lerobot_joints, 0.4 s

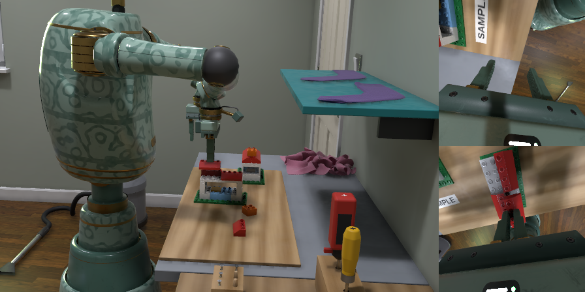R joints 93 13 -110 115 -126 86 -99, 325 -12 144, 1 1 -100, -2 -100 -1, 9. L joints 59 75 -83 142 91 -97 7, 270 286 131, 0 1 -100, -100 2 0, 63. Torso joints 382. Base. Camera 433 -1426 551, -6 97 -25, 100 6 2
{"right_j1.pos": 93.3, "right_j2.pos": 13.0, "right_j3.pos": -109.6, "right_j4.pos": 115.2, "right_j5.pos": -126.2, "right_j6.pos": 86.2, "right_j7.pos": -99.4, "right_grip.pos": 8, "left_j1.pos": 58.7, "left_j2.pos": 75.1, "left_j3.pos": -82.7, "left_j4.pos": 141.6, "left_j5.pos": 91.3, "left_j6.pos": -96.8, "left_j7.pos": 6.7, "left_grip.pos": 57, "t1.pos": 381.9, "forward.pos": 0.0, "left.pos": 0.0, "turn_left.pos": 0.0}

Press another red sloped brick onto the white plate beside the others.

{"right_j1.pos": 92.0, "right_j2.pos": 12.5, "right_j3.pos": -110.8, "right_j4.pos": 113.5, "right_j5.pos": -126.6, "right_j6.pos": 85.4, "right_j7.pos": -99.9, "right_grip.pos": 0, "left_j1.pos": 58.7, "left_j2.pos": 75.1, "left_j3.pos": -82.7, "left_j4.pos": 141.6, "left_j5.pos": 91.3, "left_j6.pos": -96.8, "left_j7.pos": 6.7, "left_grip.pos": 57, "t1.pos": 381.9, "forward.pos": -0.1, "left.pos": 0.0, "turn_left.pos": 0.0}
